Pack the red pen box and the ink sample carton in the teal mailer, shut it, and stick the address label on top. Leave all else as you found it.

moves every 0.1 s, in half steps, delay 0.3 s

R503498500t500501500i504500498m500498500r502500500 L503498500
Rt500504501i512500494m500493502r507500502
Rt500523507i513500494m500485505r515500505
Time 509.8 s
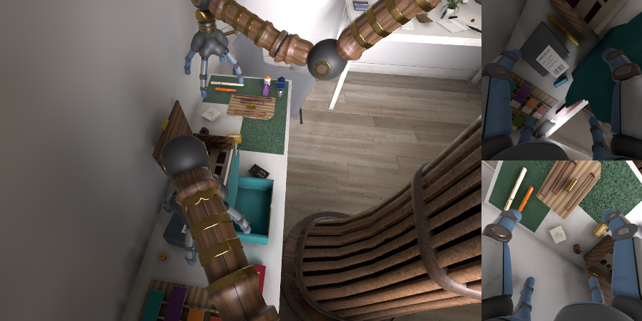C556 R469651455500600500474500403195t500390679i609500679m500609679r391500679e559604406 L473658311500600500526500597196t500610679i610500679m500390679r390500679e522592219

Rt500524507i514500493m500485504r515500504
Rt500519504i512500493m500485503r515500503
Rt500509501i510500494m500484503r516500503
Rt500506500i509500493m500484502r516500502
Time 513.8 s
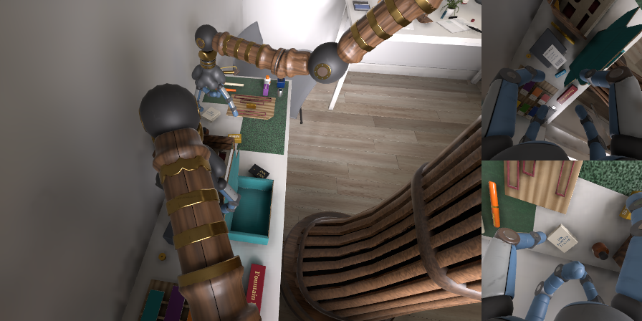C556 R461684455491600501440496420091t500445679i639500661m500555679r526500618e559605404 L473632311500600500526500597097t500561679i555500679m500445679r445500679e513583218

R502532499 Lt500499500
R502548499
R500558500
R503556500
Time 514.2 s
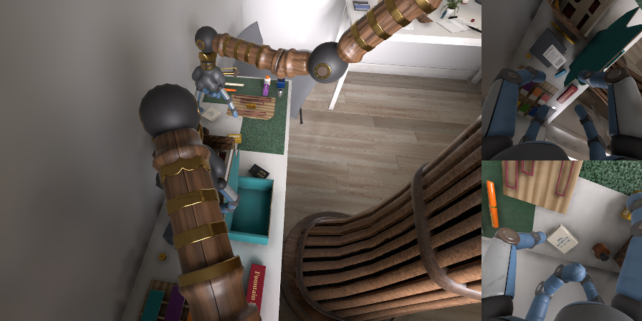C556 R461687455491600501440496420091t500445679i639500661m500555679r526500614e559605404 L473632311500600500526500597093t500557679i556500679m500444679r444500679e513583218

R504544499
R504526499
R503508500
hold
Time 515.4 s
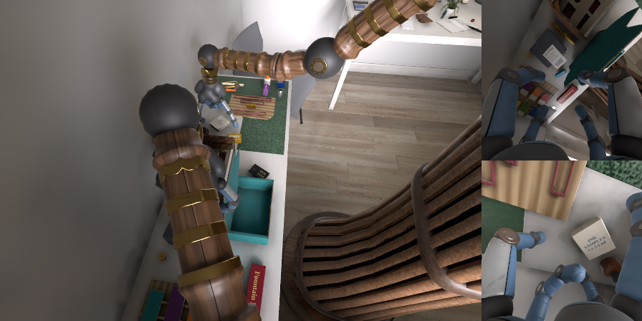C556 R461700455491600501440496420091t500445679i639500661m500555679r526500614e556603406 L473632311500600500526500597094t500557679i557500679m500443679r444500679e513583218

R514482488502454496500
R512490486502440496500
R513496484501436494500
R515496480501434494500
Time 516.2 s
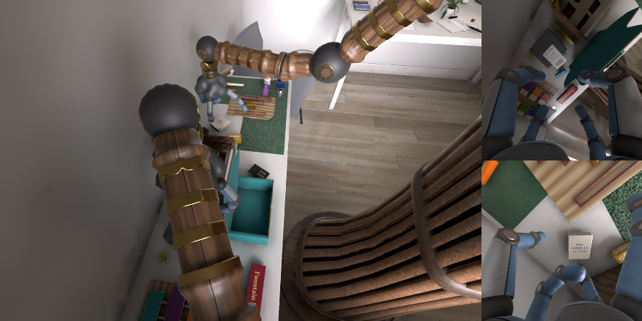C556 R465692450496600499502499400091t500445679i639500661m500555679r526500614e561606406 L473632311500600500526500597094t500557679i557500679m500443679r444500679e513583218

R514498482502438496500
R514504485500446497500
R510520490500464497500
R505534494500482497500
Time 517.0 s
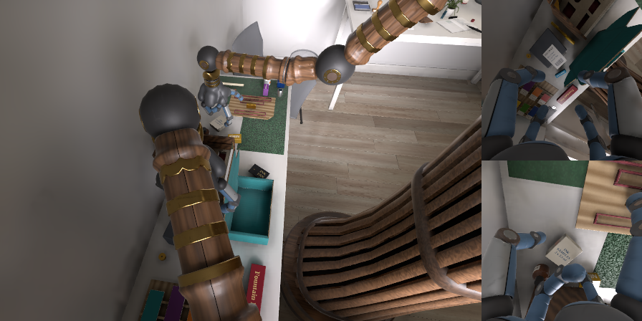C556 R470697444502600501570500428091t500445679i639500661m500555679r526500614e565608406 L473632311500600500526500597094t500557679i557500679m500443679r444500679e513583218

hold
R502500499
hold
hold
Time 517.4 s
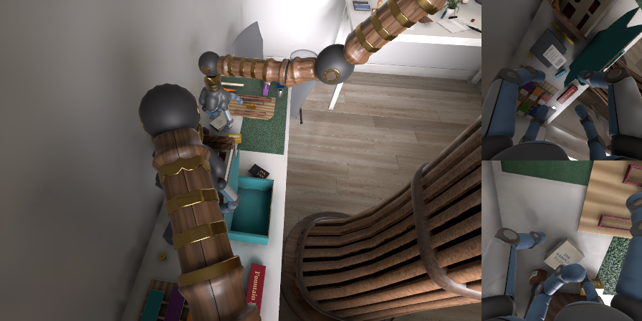C556 R470701444501600501570500428091t500445679i639500661m500555679r526500614e565608406 L473632311500600500526500597094t500557679i557500679m500443679r444500679e513583218

Rt500504501m500497500
Rm500497501
hold
Rt500504502m500497501
R503498500
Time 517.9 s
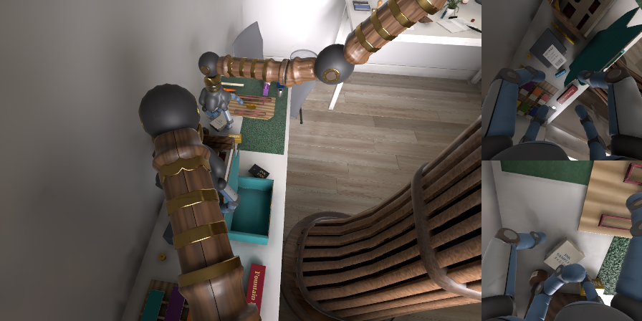C556 R470701444501600501570500428089t500446679i639500661m500555679r526500614e565608406 L473632311500600500526500597094t500557679i557500679m500443679r444500679e513583218

Rt500504501m500497501
Rt500504501m500497501
Rt500504501
Rt500504501m500497501
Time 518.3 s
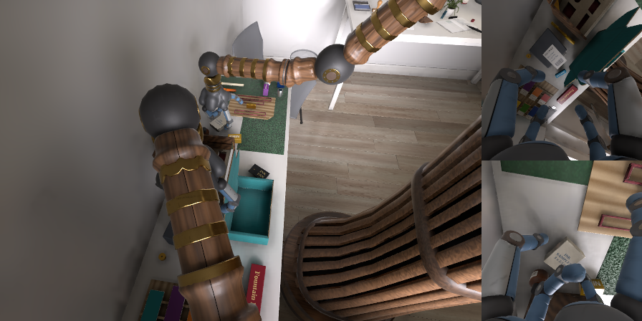C556 R470701444501600501570500428080t500451681i639500661m500551680r526500614e565608406 L473632311500600500526500597094t500557679i557500679m500443679r444500679e513583218

Rt500504501m500497501
Rt500504501m500496500
Rt500504501m500495500
Rt500504500m500495499
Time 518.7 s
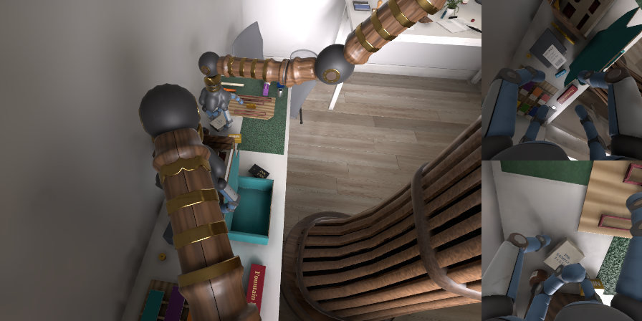C556 R470701444501600501570500428073t500456683i639500661m500548681r526500614e565608406 L473632311500600500526500597094t500557679i557500679m500443679r444500679e513583218

Rt500504500m500495499
Rt500504501m500495499
Rt500504500m500495499
Rt500504500m500495499
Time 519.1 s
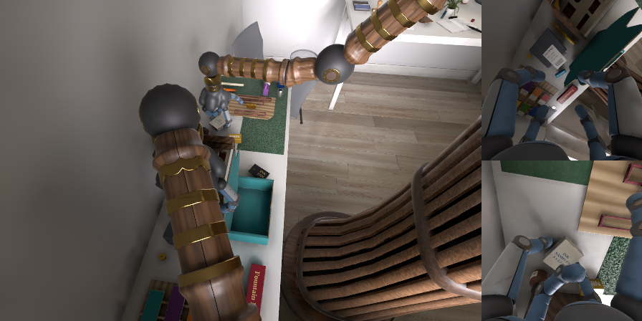C556 R470701444501600501570500428063t500461684i639500661m500543682r526500614e565608406 L473632311500600500526500597094t500557679i557500679m500443679r444500679e513583218

Rt500504500m500495499
Rt500504500
Rt500505500
hold
R503498500t500505500
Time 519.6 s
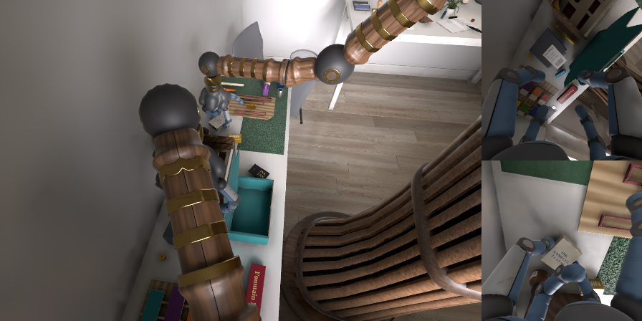C556 R470701444501600501570500428053t500466685i639500661m500538681r526500614e565608406 L473632311500600500526500597094t500557679i557500679m500443679r444500679e513583218

R503484500t500506499
R503468498
R503446498e497500492
R503428498
R507414493
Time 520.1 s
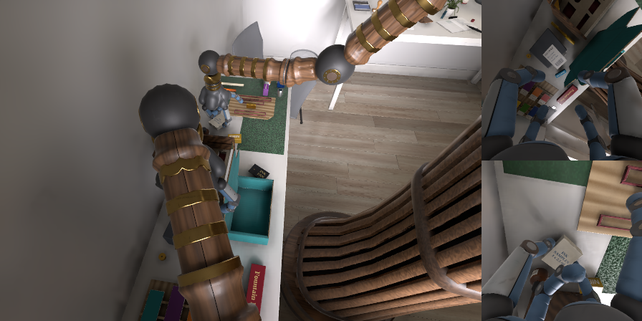C556 R470699444501600501570500428052t500468686i639500661m500539681r526500614e565608406 L473632311500600500526500597094t500557679i557500679m500443679r444500679e513583218

R511408487
R512408486
R512410486
R509430489
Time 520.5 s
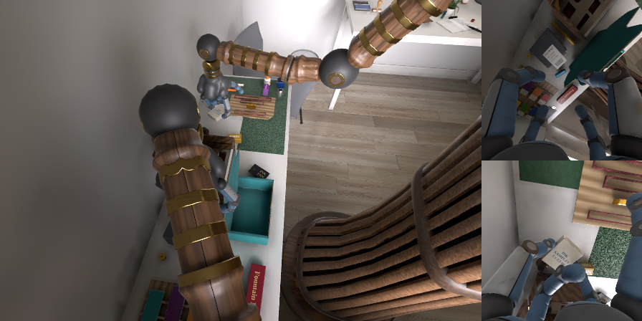C556 R471683442500600502570501428052t500468686i639500661m500540681r526500614e568610404 L473632311500600500526500597094t500557679i557500679m500443679r444500679e513583218

R507452493
R505474497
hold
hold
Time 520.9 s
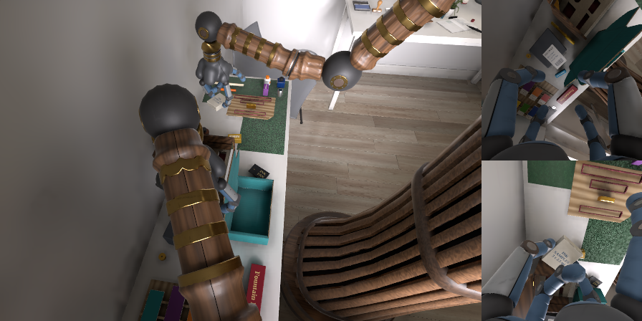C556 R473666440500600502570501428052t500468686i639500661m500540681r526500614e570611402 L473632311500600500526500597094t500557679i557500679m500443679r444500679e513583218

hold
B493497503
B480491510
R507496500500500500500 B467484517
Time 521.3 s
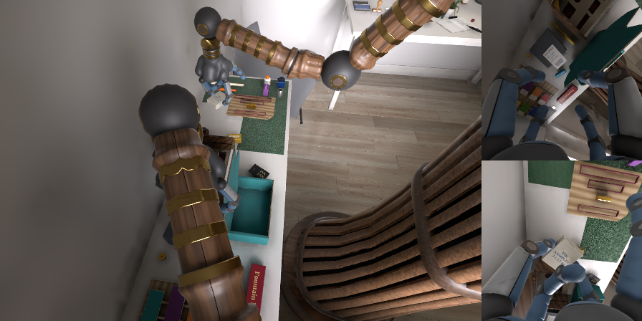C556 R473664439501600501570500428052t500468686i639500661m500540681r526500614e569611403 L473632311500600500526500597094t500557679i557500679m500443679r444500679e513583218

B461480519
B462481518
B471486514
B486493507
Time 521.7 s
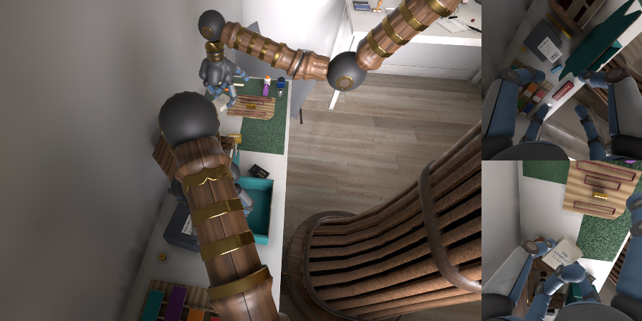C556 R479664436502600501572500431052t500468686i639500661m500540681r526500614e576611403 L484632308501600500523500597094t500557679i557500679m500443679r444500679e525583216

hold
B502501500
B500501501
B498499502
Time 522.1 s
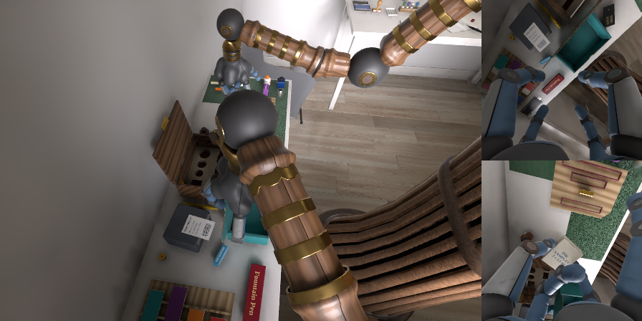C556 R489663434500600501575500433052t500468686i639500661m500540681r526500614e585610404 L498631307499600500519500598094t500557679i557500679m500443679r444500679e543583215

B496498502
B494497502
B493497502
B494497503
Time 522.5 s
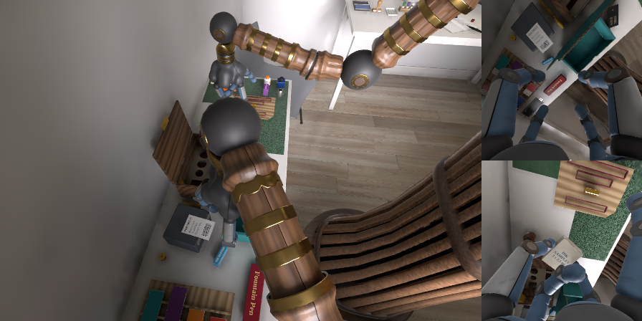C556 R486664433501600502575500434052t500468686i639500661m500540681r526500614e585611404 L496632305501600500519500598094t500557679i557500679m500443679r444500679e543583215

B494497503
B494497503
B493497504
B492497504
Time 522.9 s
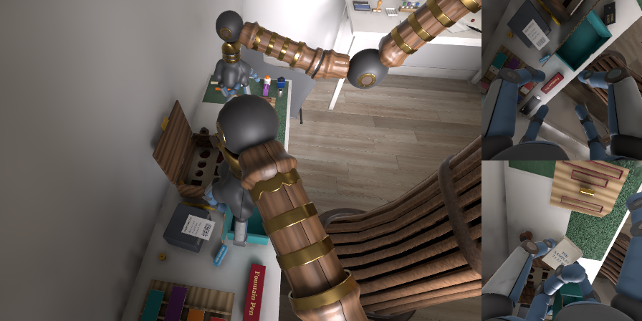C556 R489664433501600501575500434052t500468686i639500661m500540681r526500614e588611404 L500632305500600500518500598094t500557679i557500679m500443679r444500679e547583215

B491496504
B491496504
B491495505
B491495505
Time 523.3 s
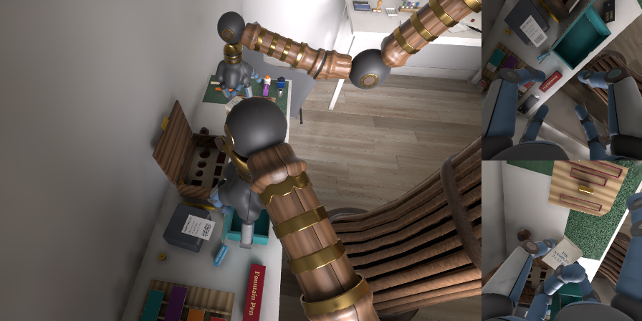C556 R491664432501600501576500435052t500468686i639500661m500540681r526500614e590611404 L503632304500600500517500599094t500557679i557500679m500443679r444500679e551583215

B491496505
B491496505
B490495505
B490495504
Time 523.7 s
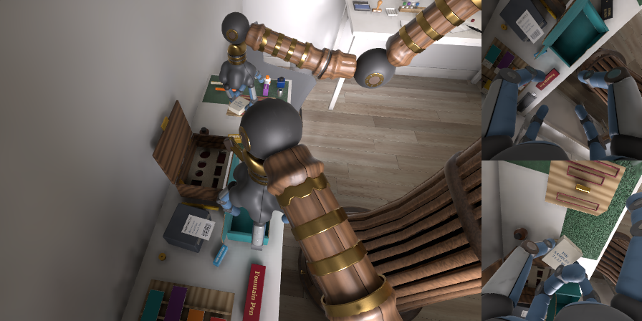C556 R494664431501600501577500436052t500468686i639500661m500540681r526500614e593611405 L508632304500600500516500599094t500557679i557500679m500443679r444500679e557583215

B491496504
B491496505
B491496505
B492496504
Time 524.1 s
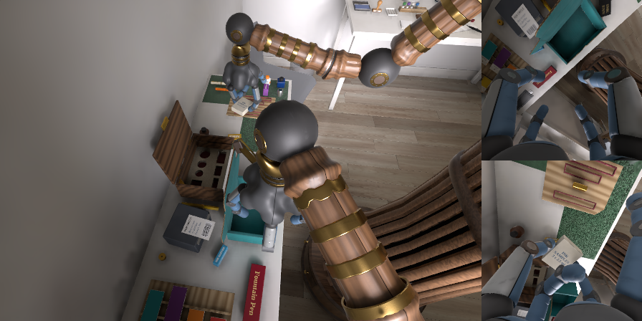C556 R497664430501600502578500437052t500468686i639500661m500540681r526500614e597611405 L513632303500600500514500599094t500557679i557500679m500443679r444500679e564583214

B492496504
B492496504
B493497503
B494497503
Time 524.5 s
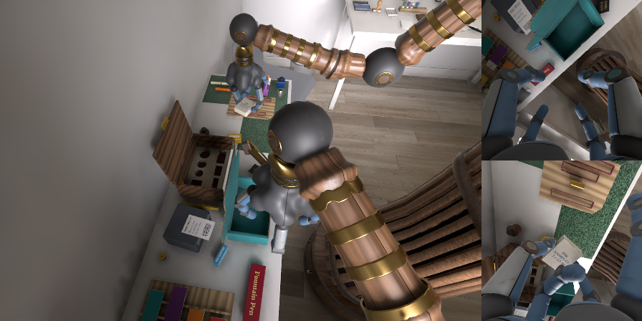C556 R500664429501600501579500438052t500468686i639500661m500540681r526500614e600611405 L517632302500600500513500599094t500557679i557500679m500443679r444500679e569583214

B494497503
B495498503
B496498502
B496498501
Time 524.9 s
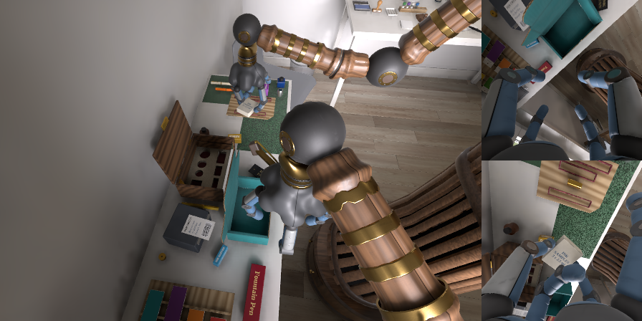C556 R502664428501600501579500439052t500468686i639500661m500540681r526500614e602611406 L521632302500600500512500599094t500557679i557500679m500443679r444500679e574583215

B497499501
B498500501
hold
hold
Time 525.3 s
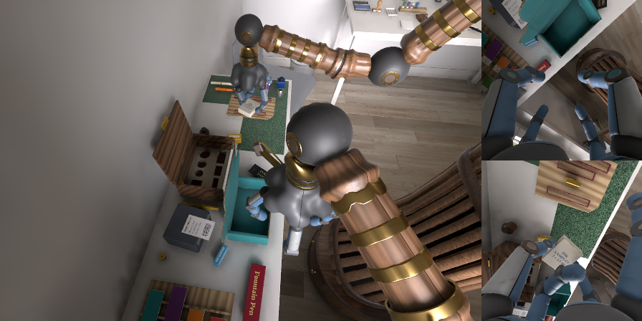C556 R503664428501600502580500440052t500468686i639500661m500540681r526500614e604611406 L523632301500600500511500599094t500557679i557500679m500443679r444500679e577583215

hold
hold
hold
hold
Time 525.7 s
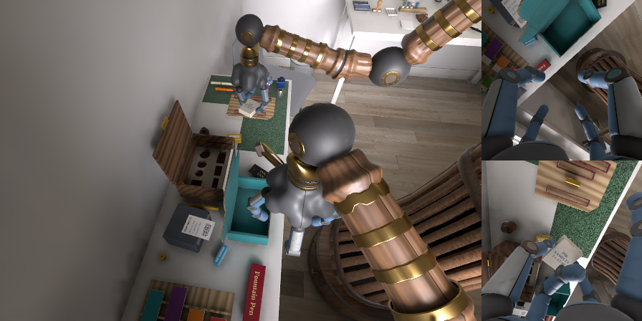C556 R504664427501600502580500440052t500468686i639500661m500540681r526500614e604611406 L523632301500600500511500599094t500557679i557500679m500443679r444500679e577583215

hold
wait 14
B500495504
B499483512
B499468523
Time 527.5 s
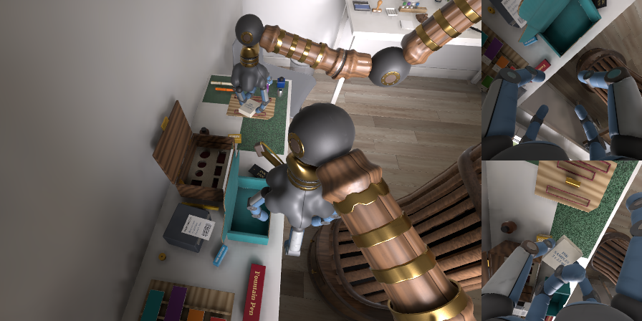C556 R504664428501600501580500440052t500468686i639500661m500540681r526500614e604611406 L523632301500600500511500599094t500557679i557500679m500443679r444500679e577583215

B499456531
B500448536
B500446537
B500451535
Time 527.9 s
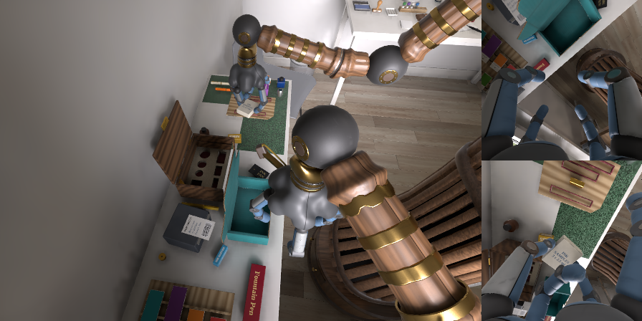C556 R501663427501600502582500443052t500468686i639500661m500540681r526500614e603611411 L525632301500600501507499600094t500557679i557500679m500443679r444500679e583583218

B499460530
B499472522
B500487511
B496494504
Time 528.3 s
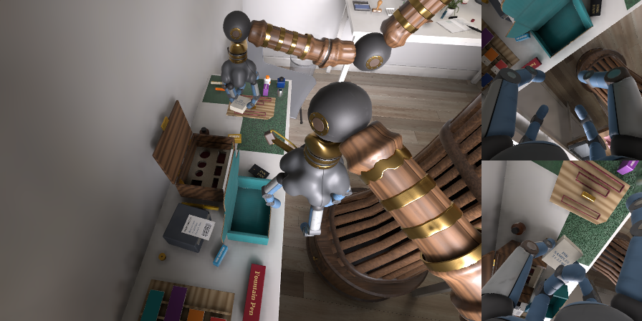C556 R494664434501600501588500452052t500468686i639500661m500540681r526500614e596611426 L532632312500600500496500600094t500557679i557500679m500443679r444500679e598583233

B486490504
B474479509
B465470512
B460465514
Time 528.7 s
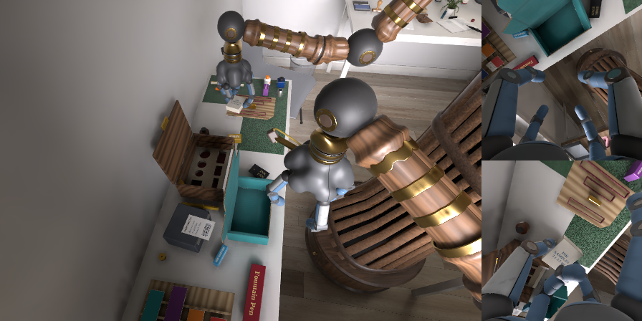C556 R491664433501600502590500456052t500468686i639500661m500540681r526500614e594611431 L534632313500600500492500600094t500557679i557500679m500443679r444500679e604583238

B460465514
B464468513
B472476511
B483486507
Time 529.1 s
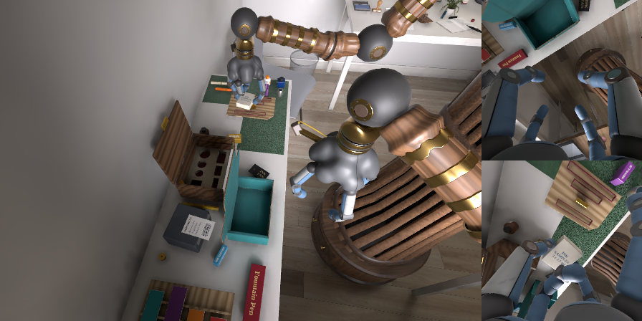C556 R502664440501600502591500459052t500468686i639500661m500540681r526500614e605611441 L550632321500600500489500599094t500557679i557500679m500443679r444500679e622583249

hold
hold
hold
hold
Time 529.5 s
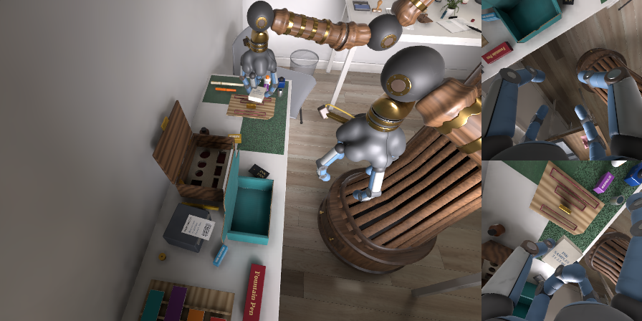C556 R512664447500600501593500462052t500468686i639500661m500540681r526500614e614610451 L564632330500600500485500599094t500557679i557500679m500443679r444500679e637583259

hold
hold
hold
hold
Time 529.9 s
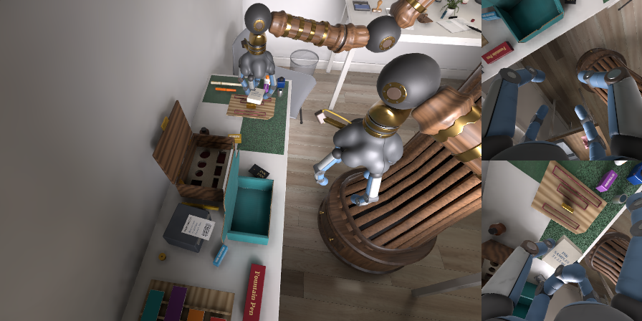C556 R510664445501600502593500462052t500468686i639500661m500540681r526500614e614611451 L562633328501600500485500599094t500557679i557500679m500443679r444500679e637583259

hold
hold
R501492487500504500500 L492496491500510500500
R505486473500508500500 L481494479498520500500
